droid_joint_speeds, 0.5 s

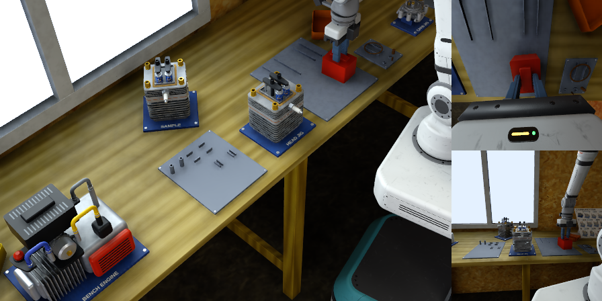R joints 18 13 128 0 39 -11, 427 -123 70, 0 0 -100, -13 -99 0, 25. Torso joints 464. Base. Camera -150 1203 1247, 41 -53 -74, -83 -56 -6

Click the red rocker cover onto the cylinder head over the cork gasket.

[-0.02, -0.06, -0.02, 0.00, 0.07, 0.02, 1.00, 0.000, 0.000, 0.000, 0.000]
